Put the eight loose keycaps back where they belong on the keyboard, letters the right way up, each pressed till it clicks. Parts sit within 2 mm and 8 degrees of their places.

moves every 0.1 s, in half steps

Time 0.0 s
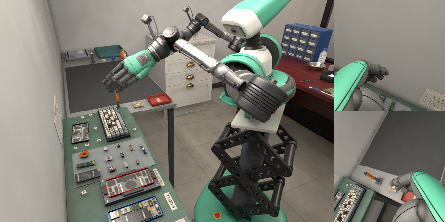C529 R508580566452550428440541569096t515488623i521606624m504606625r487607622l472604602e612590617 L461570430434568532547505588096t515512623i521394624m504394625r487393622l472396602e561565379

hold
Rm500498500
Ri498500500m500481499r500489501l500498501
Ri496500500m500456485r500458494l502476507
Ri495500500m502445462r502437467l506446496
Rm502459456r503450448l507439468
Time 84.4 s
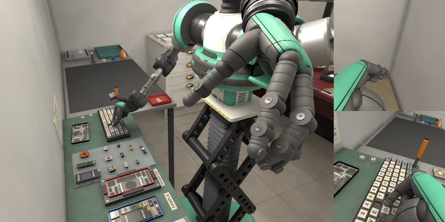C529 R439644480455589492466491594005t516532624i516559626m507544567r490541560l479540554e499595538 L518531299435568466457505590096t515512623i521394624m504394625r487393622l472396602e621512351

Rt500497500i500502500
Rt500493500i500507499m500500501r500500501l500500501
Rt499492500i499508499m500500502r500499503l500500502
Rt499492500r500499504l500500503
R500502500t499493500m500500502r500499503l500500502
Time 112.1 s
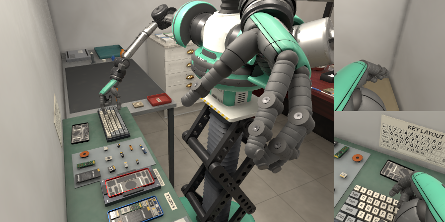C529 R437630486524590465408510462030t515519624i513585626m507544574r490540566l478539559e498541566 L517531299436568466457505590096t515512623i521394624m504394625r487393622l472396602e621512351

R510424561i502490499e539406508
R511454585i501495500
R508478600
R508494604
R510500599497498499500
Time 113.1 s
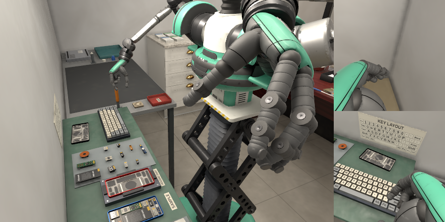C529 R442618524525590465408510462025t515519624i515575626m507544574r490540566l478539559e518525570 L518531299435568466457505590096t515512623i521394624m504394625r487393622l472396602e621512351

hold
R500500500
hold
hold
hold
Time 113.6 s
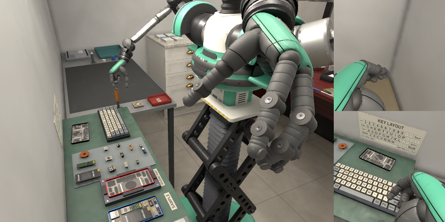C529 R442618524525590465408510462025t515519624i515575626m507544574r490540566l478539559e518525570 L518531299435568466457505590096t515512623i521394624m504394625r487393622l472396602e621512351

hold
hold
hold
hold
hold
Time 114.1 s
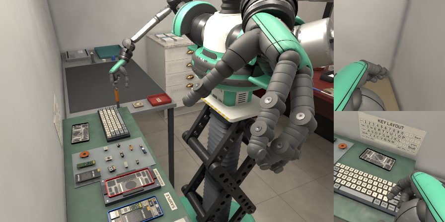C529 R442618524525590465408510462025t515519624i515575626m507544574r490540566l478539559e518525570 L518531299435568466457505590096t515512623i521394624m504394625r487393622l472396602e621512351

done
